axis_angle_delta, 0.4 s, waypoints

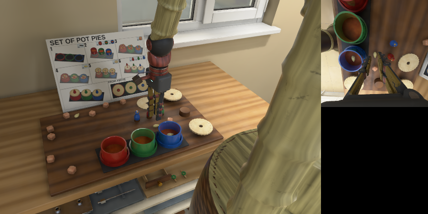R 563 75 84, 0 0 -100, 98 22 0, 22. Base. Camera -113 337 651, 74 -31 -59, -34 -94 6

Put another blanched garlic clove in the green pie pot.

position: 0.2 -0.1 -5.0; rotation: -0.01 -0.32 -0.95 1.1
base: 0.0 0.0 0.0
